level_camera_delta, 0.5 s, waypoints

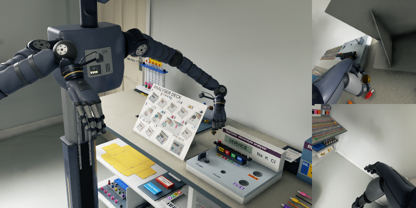R -181 435 876, 0 100 0, 65 0 -76, 96, tips 15 -12 123, 21 106 124, 4 106 125, -13 107 122, -28 104 102. L 341 812 1577, 0 100 0, 17 0 99, 12, tips 15 -27 124, 16 -64 125, 6 -45 63, -10 -42 56, -22 -42 51. Base. Camera 894, 1 39 92, 100 -3 0

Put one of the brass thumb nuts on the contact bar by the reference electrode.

R500500500500500500500t500500500 L544400468500490500488t502479494i503520493m500500500r500499500l500500500 B500500500
